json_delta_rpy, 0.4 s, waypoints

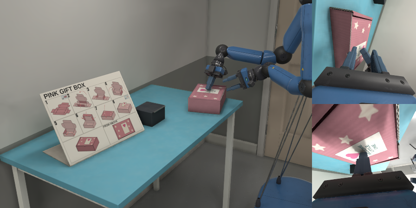R 556 7 94, 15 57 -81, -97 25 0, 0. L 445 44 135, 90 11 -42, 42 5 91, 40. Base. Camera 16 1783 697, 41 -84 -35, -90 -43 -2

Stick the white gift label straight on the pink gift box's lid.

{"right": {"position": {"x": -27.6, "y": -4.0, "z": 4.7}, "rotation": {"roll": -0.2, "pitch": 0.3, "yaw": 0.0}}, "left": {"position": {"x": 1.2, "y": -0.4, "z": -0.8}, "rotation": {"roll": 0.1, "pitch": 0.0, "yaw": 0.1}}, "base": {"forward": 0.3, "left": 0.0, "turn_left": 0.0}}
